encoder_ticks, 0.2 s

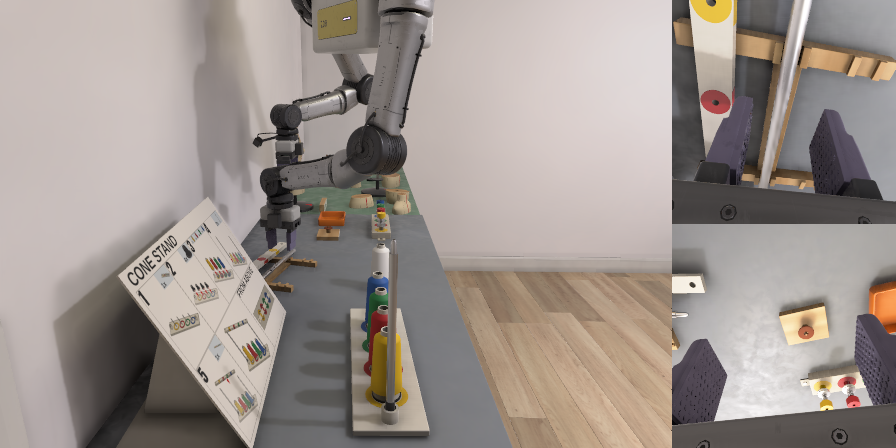R joints -48 24 -1 132 15 -82 51, 110 -300 211, 0 0 -100, -57 -82 0, 94. L joints 9 3 -71 77 10 -77 114, 229 -60 70, 0 0 -100, -71 70 0, 44. Torso joints 675. Base. Camera 659 1133 497, -43 -86 -29, -89 45 -1
1498,2316,2034,3554,2214,1118,2629,94,2152,2086,1243,2928,2163,1167,3342,44,675,0,0,2048

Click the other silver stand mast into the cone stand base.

1498,2315,2034,3553,2214,1119,2629,94,2155,2070,1237,2855,2164,1224,3337,44,676,0,0,2048
